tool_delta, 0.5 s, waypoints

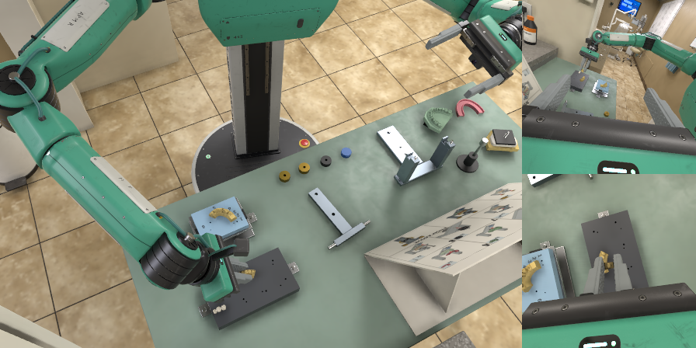R -34 806 277, 50 85 18, 34 0 -94, 15. L 360 568 593, -87 7 -48, -48 -20 85, 110. Base. Camera 899, 0 85 53, 100 0 0

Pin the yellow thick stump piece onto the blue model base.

R520439496466500556485 L500500500500500500500 B500500500
